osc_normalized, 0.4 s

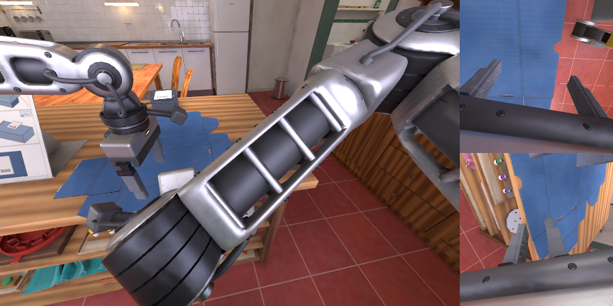R 327 79 64, 71 17 -68, 66 17 73, 26. L 385 174 73, 2 0 -100, -100 0 -2, 98. Base. Head 0 38. Camera 126 0 332, 79 0 -61, 0 -100 0

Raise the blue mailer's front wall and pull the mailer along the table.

[-0.008, 0.014, -0.016, 0.013, -0.006, -0.024, 0.53, -0.014, -0.010, -0.155, 0.001, 0.003, 0.270, -0.78, 0.000, 0.000, 0.000, 0.000, 0.000]
